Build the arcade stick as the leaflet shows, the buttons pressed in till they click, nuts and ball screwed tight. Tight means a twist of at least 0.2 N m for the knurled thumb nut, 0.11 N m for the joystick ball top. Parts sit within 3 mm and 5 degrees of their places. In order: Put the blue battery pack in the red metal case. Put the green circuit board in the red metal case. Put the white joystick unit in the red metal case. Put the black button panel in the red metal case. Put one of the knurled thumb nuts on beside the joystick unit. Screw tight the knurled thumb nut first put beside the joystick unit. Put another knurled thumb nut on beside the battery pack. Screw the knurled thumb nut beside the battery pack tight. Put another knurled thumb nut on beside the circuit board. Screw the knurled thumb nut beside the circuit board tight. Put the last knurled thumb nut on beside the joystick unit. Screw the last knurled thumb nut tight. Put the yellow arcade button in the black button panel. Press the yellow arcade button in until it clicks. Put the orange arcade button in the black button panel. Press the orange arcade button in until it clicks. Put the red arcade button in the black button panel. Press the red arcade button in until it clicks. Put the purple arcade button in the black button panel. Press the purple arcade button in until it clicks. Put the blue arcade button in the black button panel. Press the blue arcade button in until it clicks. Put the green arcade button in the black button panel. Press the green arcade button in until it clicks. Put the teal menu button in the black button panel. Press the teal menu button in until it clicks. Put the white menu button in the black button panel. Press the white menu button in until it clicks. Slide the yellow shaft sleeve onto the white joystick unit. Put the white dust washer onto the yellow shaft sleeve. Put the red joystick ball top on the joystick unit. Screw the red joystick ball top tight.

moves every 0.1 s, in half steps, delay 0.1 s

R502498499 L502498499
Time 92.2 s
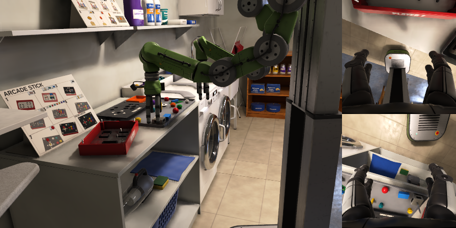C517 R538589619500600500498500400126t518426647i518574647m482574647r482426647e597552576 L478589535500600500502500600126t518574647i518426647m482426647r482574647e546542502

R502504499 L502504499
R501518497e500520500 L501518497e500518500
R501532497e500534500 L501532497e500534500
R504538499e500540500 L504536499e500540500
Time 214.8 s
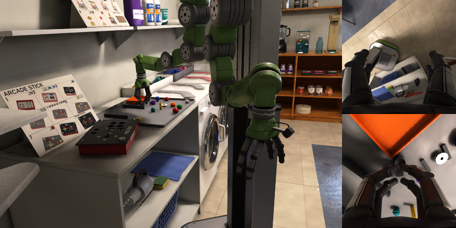C517 R451613688500600500587500549006t518489647i518510647m482510647r482490647e499543628 L562602439500600500419500442126t518574647i518426647m482426647r482574647e547563511

R501502497
Ri500501500
R502494499500502500500t500498500i500503500m500502500r500498500
R499476498500506500500t500493500i500509500m500508500r500492500
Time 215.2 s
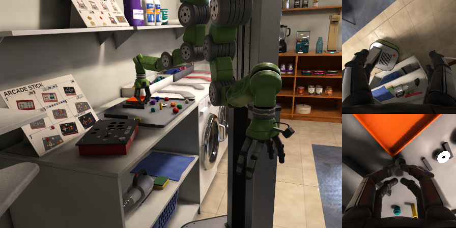C517 R451613687500600500588500548007t518489647i518511647m482511647r482489647e500543628 L562602439500600500419500442126t518574647i518426647m482426647r482574647e547563511

R497456499500514500500t500487500i500514500m500513500r500487500
R499456496500524500500t500488500i500513500m500513500r500487500
R499466496500528500500i500508500
R499482496498520501500
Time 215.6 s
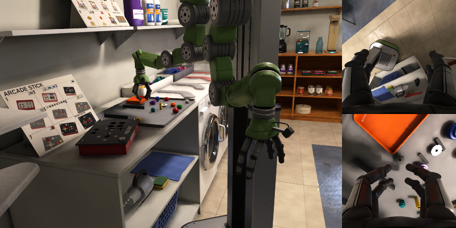C517 R450605687500600500594500534034t518475647i518525647m482524647r482476647e500541628 L562602439500600500419500442126t518574647i518426647m482426647r482574647e547563511

hold
hold
hold
hold
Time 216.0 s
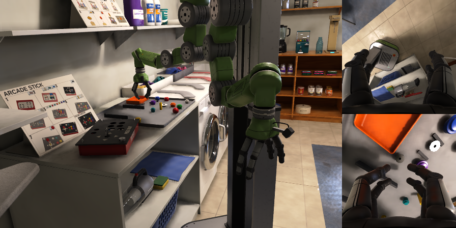C517 R450604687500600499595500531036t518475647i518526647m482526647r482474647e499541628 L561602439500600500419500442126t518574647i518426647m482426647r482574647e547563511

R504516505
R503532509502500499500
R503540508
R502542506
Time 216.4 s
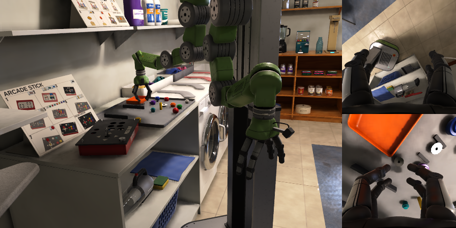C517 R450610688501600500595500531036t518475647i518526647m482526647r482474647e499543629 L562602439500600500419500442126t518574647i518426647m482426647r482574647e547563511

R503534503
R502524499
R502512499
hold
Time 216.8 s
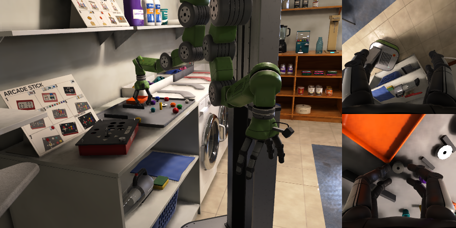C517 R450616689500600500595500531036t518475647i518526647m482526647r482474647e498545630 L561602439500600500419500442126t518574647i518426647m482426647r482574647e547563511

hold
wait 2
Rt500506500i500494500m500494500r500506500
Rt500511500i500488500m500489500r500512500
Rt500504499i500495499m500495499r500505499
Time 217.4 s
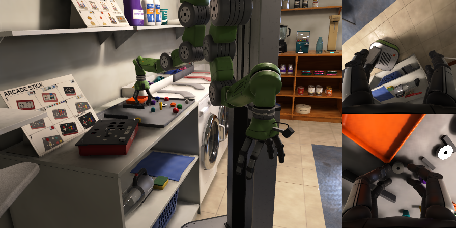C517 R450616689500600500595500531025t518480647i518521647m482521647r482479647e499545630 L562602439500600500419500442126t518574647i518426647m482426647r482574647e547563511

Rt500507497i500490496m500489496r500511496
Rt500510495i500485494m500486494r500514494
Rt500512496i500484495m500486495r500514495
R500486494500496500500
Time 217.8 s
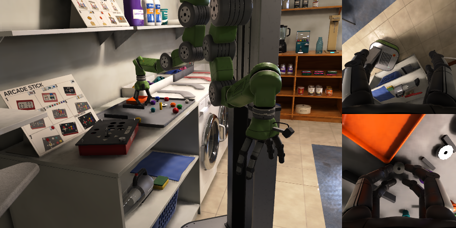C517 R450616689500600500595500531020t518482646i518518646m482508643r482492643e499545630 L561602439500600500419500442126t518574647i518426647m482426647r482574647e547563511

R497464484500492500500i500484495
R489458457500482500500i500484494
R478470419500464500500t500511496
R471482392500452500500
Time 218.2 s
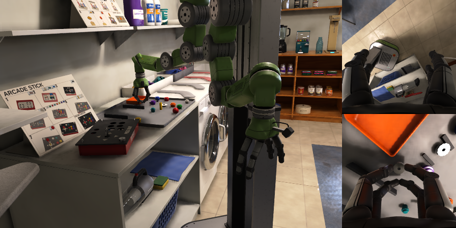C517 R447610680500600500589500545020t518483646i518518646m482506642r482494642e500544623 L562602440500600500419500442126t518574647i518426647m482426647r482574647e547563511

R468486382500448500500
R464488379500446500500
R464488379497444499500
R465486381497444499500
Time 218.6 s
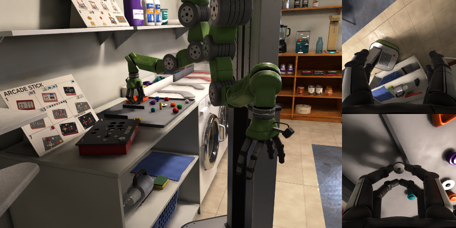C517 R441607657500600502569499573020t518483646i518518646m482506642r482494642e504545610 L562602439500600500419500442126t518574647i518426647m482426647r482574647e547563511

R465486381497444499500
R467488380497446499500
R464486379498446501500
R464486379498444501500
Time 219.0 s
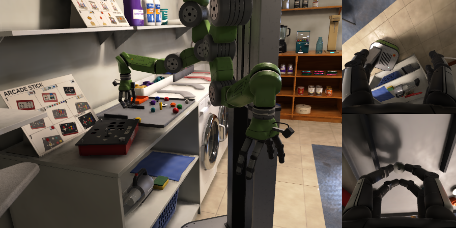C517 R433604631500600501534499594020t518483646i518518646m482506642r482494642e505544602 L562602439500600500419500442126t518574647i518426647m482426647r482574647e547563511

R466486378498444501500
R466488378498446501500
R465486381498446501500
R466486383497446499500
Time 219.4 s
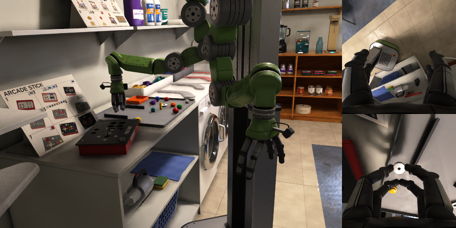C517 R425602605500600502493498600020t518483646i518518646m482506642r482494642e501542596 L562602439500600500419500442126t518574647i518426647m482426647r482574647e547563511

R466486389497448499500e465482472
R472488406498456501500e470484474
R480492431498468501500e478488480
R490494459498480501500e487494488
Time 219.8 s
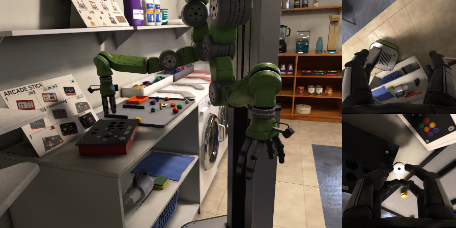C517 R418599583500600501459499591020t518483646i518518646m482506642r482494642e494539591 L561602439500600500419500442126t518574647i518426647m482426647r482574647e547563511

R499496484e496498495
Re500500500
hold
R501498502
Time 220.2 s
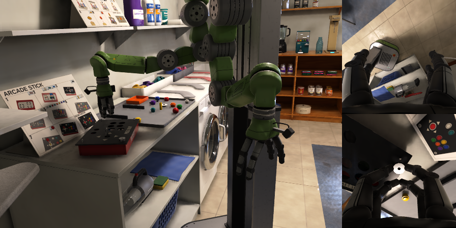C517 R418599580500600501453499588020t518483646i518518646m482506642r482494642e494539590 L562602439500600500419500442126t518574647i518426647m482426647r482574647e547563511

hold
hold
hold
hold
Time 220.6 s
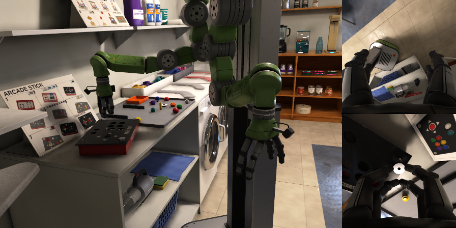C517 R417599580500600501453499589020t518483646i518518646m482506642r482494642e494539590 L561602439500600500419500442126t518574647i518426647m482426647r482574647e547563511

R498500501498492501500
R494500502498486501500
R494502502500484500500
R496502501500482500500
R494502502500482500500
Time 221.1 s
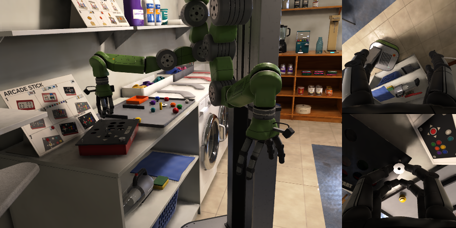C517 R416599580500600500443500582020t518483646i518518646m482506642r482494642e492538590 L561602439500600500419500442126t518574647i518426647m482426647r482574647e547563511

R494502502501482502500
R496502501498482501500
R496502501498484501500
R496502501500488500500
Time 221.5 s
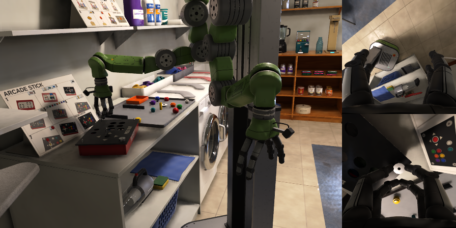C517 R415600580500600499434501575020t518483646i518518646m482506642r482494642e491538590 L561602439500600500419500442126t518574647i518426647m482426647r482574647e547563511

R496504501500492500500
R498508501
R503510501
R503512501
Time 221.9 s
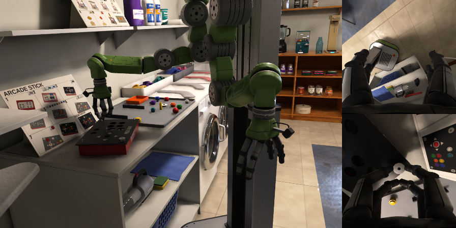C517 R414602580500600500430501572020t518483646i518518646m482506642r482494642e490538590 L562602439500600500419500442126t518574647i518426647m482426647r482574647e547563511

R503510501
hold
hold
R504502499500522500500
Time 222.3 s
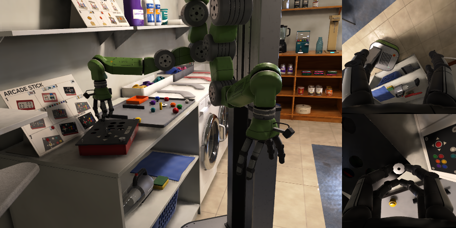C517 R414603580500600499430500572020t518482646i518518646m482506642r482494642e490539590 L562602439500600500419500442126t518574647i518426647m482426647r482574647e547563511

R506502494500550500500
R507504491500578500500
R506504487500600500500
R503502484499610498500
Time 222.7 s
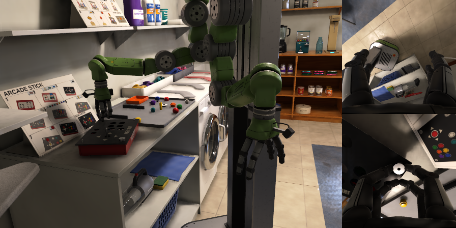C517 R415603578499600499467501594020t518482646i518518646m482506642r482494642e491541589 L562602439500600500419500442126t518574647i518426647m482426647r482574647e547563511

R500502483499612498500
R497502484499612498500
R493502486499612498500
R489504487500612500500
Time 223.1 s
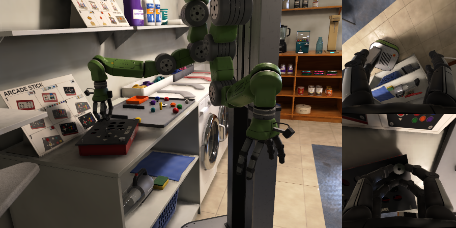C517 R414603575500600499547501588020t518483646i518518646m482506642r482494642e490544588 L562602439500600500419500442126t518574647i518426647m482426647r482574647e547563511

R488502489500614500500
R485502493499612498500
R484504497499612498500
R483502500500612500500
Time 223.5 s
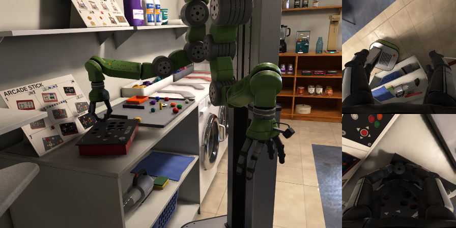C517 R411603573500600500597500524020t518484646i518519646m482506642r482494642e486547587 L562602439500600500419500442126t518574647i518426647m482426647r482574647e547563511

R484502503500612500500
R486502507498612501500
R487502511498612501500
R488502513500612500500
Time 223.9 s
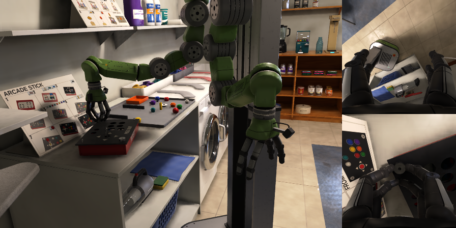C517 R408603574500600500583500444020t518484646i518519646m482506642r482494642e483549587 L562602439500600500419500442126t518574647i518426647m482426647r482574647e547563511

R491502516500612500500
R495502517500612500500
R498502518500612500500
R500502519500612500500t500509497i500482494
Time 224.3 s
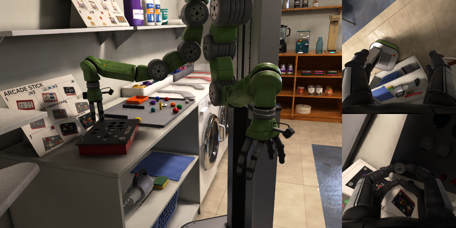C517 R406603577500600500515500401020t518483646i518519646m482506642r482494642e482551588 L562602439500600500419500442126t518574647i518426647m482426647r482574647e547563511

R504502518500614500500
R508502516501612502500
R512502515501612502500
R513504514500612500500
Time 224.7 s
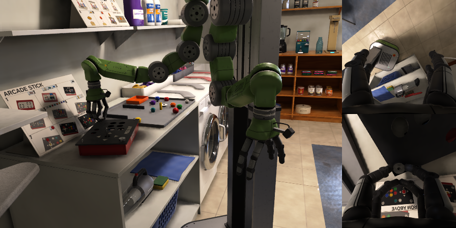C517 R407603580500600500437500423020t518482646i518518646m482506642r482494642e483554589 L562602439500600500419500442126t518574647i518426647m482426647r482574647e547563511

R517504511500612500500
R517502507500612500500
R518504502500610500500
R515504501500592500500
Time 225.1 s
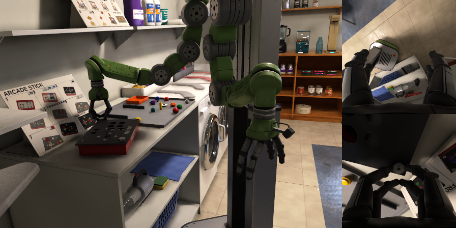C517 R410603581500600500400500495020t518482646i518517646m482506642r482494642e486557590 L562602439500600500419500442126t518574647i518426647m482426647r482574647e547563511

R513502500500566500500t500512496i500485495
R506504500500536500500
R504504501500514500500
hold
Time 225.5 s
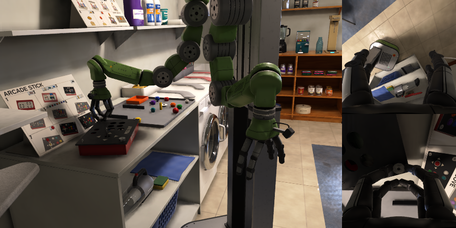C517 R412603581499600499406499535020t518482646i518517646m482506642r482494642e487558590 L562602439500600500419500442126t518574647i518426647m482426647r482574647e547563511

hold
R501500502500500500500
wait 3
R501502502500498500500t500510497i500487496r500503499
R501504502502494499500t500504498i500494498m500498499r500501499
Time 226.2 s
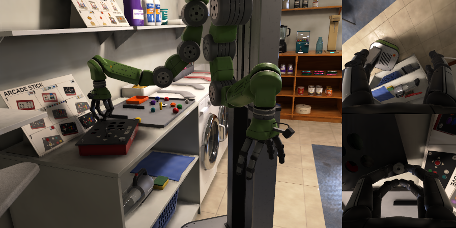C517 R412603581499600499406500534020t518482647i518517646m482506642r482494642e487558590 L562602439500600500419500442126t518574647i518426647m482426647r482574647e547563511

R499504503502482499500t500499500i500501500m500501500r500499500
R497504503502464499500t500499500
R491502505500432500500t500498500i500502500m500502500r500498500
R486500503500400500500t500498500i500502500m500503500r500498500
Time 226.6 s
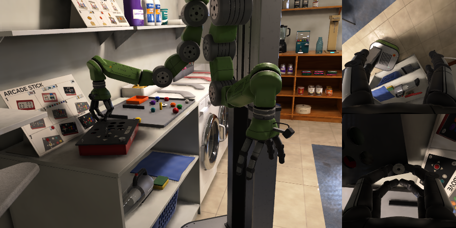C517 R411604581500600500401500514023t518481646i518519646m482507642r482492642e486557590 L561602439500600500419500442126t518574647i518426647m482426647r482574647e547563511

R485500499500386500500t500495500i500505500m500506501r500495501
R485500494501384502500t500494500i500506500m500511502r500489502
R489500491501384502500i500506500m500511503r500489503
R490500489501382502500t500496501i500505501m500509503r500490503
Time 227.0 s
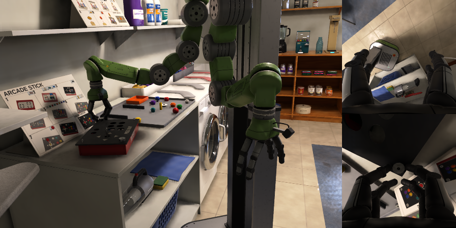C517 R408604581500600500424500435033t518475646i518524646m482516644r482485644e483554589 L561602439500600500419500442126t518574647i518426647m482426647r482574647e547563511

R493500486500384500500i500502500m500506502
R496500482500384500500t500501500i500501501
R500500483501382502500t500503500r500498501
R505500483501384502500
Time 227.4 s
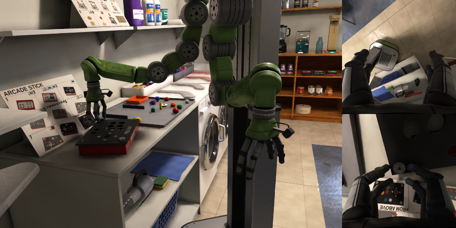C517 R406604577500600500502500400036t518474647i518526646m482523646r482477646e482551588 L561602439500600500419500442126t518574647i518426647m482426647r482574647e547563511

R509500484500384500500
R512500485500384500500
R514502487500384500500
R516502490501384502500i500499500
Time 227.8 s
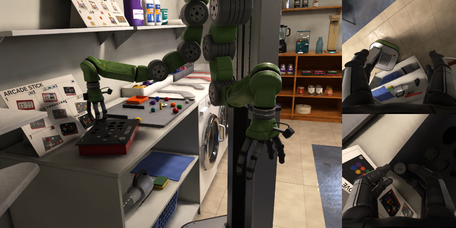C517 R407603574500600500578500437035t518476647i518526647m482523646r482476647e483550587 L562602439500600500419500442126t518574647i518426647m482426647r482574647e547563511

R520502495501382502500t500501500
R519500500500382500500i500499500
R520500504500384500500t500500499e518486502 Le500502500
R519502506498384501500i500499500
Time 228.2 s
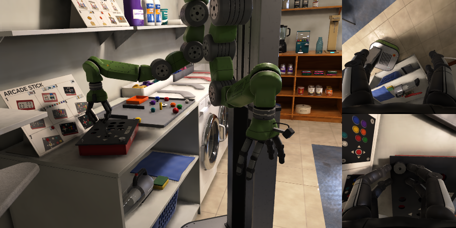C517 R411603573500600500598500520033t518477647i518525647m482523646r482470648e487548587 L561602439500600500419500442126t518574647i518426647m482426647r482574647e547563511

R523502507499382498500t500499500r500511497
R530502500499380496500r500518496
R533502497499378496500r500524495
R532502500499382498500m500497500r500528494
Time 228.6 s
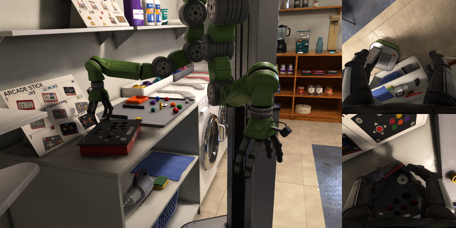C517 R412603577499600500540501592033t518476647i518524646m482527647r482461648e490546588 L561602440501600500419500442126t518574647i518426647m482426647r482574647e546563511

R527502503499402498500r500528494
R514502510499426498500
R501500510499460498500r500497501
Rr500490503
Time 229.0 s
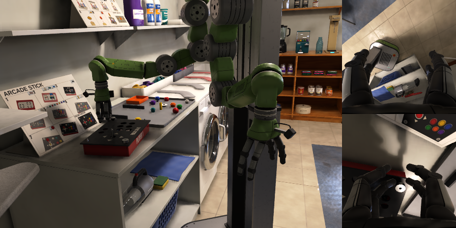C517 R416603577500600500488500599033t518476647i518524646m482523646r482487643e491544589 L563602439500600500419500442126t518574647i518426647m482426647r482574647e547563511

R495502504500498500500r500490503
hold
hold
R506480500e500506500 Le501510497
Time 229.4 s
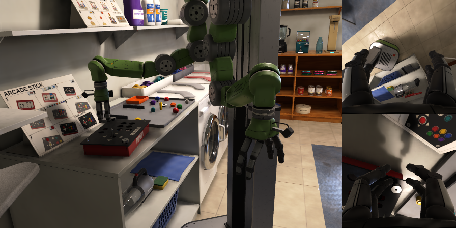C517 R414604578500600500485500599033t518475647i518524646m482524647r482478646e491544589 L561602439500600500419500442126t518574647i518426647m482426647r482574647e547563511

R509464501r500498501e502496499 Le501512497
R518466502500494500500
R531476504500486500500
R544490506502482499500r500501500
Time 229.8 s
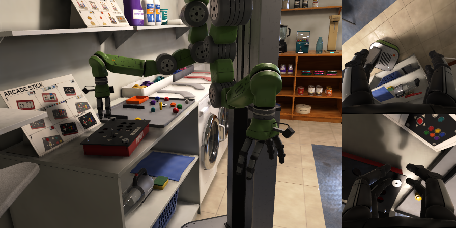C517 R417598578499600500482500598033t518475647i518524646m482524647r482475647e495543590 L562602439500600500419500442126t518574647i518426647m482426647r482574647e547565510

R549496506502480499500
R546498505499482498500
R540498505499484498500
R525500504
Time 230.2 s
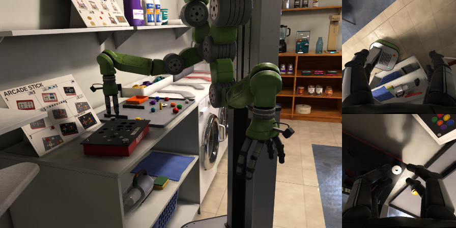C517 R428597579499600500467500594033t518475647i518524646m482524647r482476647e504544591 L562602439500600500419500442126t518574647i518426647m482426647r482574647e547565510

hold
hold
hold
hold
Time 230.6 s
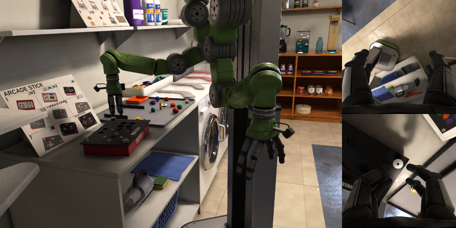C517 R429597579500600500466500594033t518475647i518524646m482524647r482476647e504544591 L561602439500600500419500442126t518574647i518426647m482426647r482574647e547565510

hold
hold
hold
R502512499
R501524497
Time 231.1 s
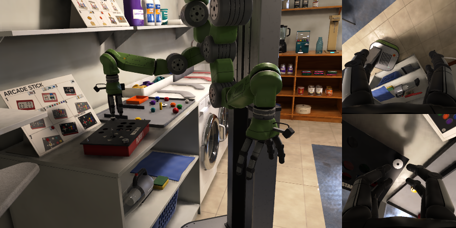C517 R429598579500600500466500594033t518475647i518524646m482524647r482476647e504544591 L562602439500600500419500442126t518574647i518426647m482426647r482574647e547565510

R501524497
R502518499
R503512501
hold
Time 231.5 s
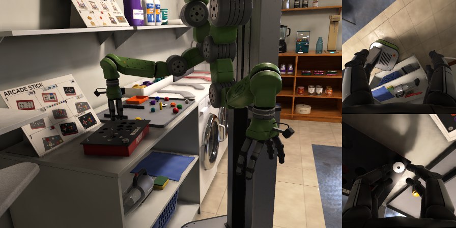C517 R429603579500600500466500594033t518475647i518524646m482524647r482476647e505546591 L561602439500600500419500442126t518574647i518426647m482426647r482574647e547565510

hold
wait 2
Rt500506500i500495500m500494500r500506500
R502498499500504500500t500511500i500489500m500489500r500512500
R501498497500516500500t500502499i500497499m500497499r500503499
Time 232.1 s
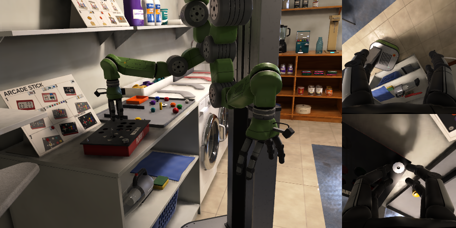C517 R429602579500600500468500595023t518481647i518520647m482519647r482481647e505546591 L561602439500600500419500442126t518574647i518426647m482426647r482574647e547565510

R502498495500532500500t500507497i500489496m500489496r500511496
R503498490500566500500t500514494i500479491m500481491r500519491
R502498487500598500500t500519492i500473488m500475488r500525488
R499498484501610502500i500474488m500483492r500517491
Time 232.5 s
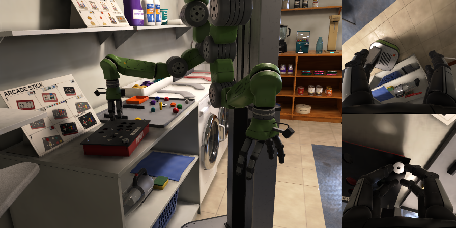C517 R429603576500600500525500597019t518482646i518517646m482505641r482495642e504548590 L561602439500600500419500442126t518574647i518426647m482426647r482574647e547565510

R495498485501612502500t500520492i500473488m500485493r500516493
R491498486500614500500
R488498489500614500500r500515492
R487498492500614500500
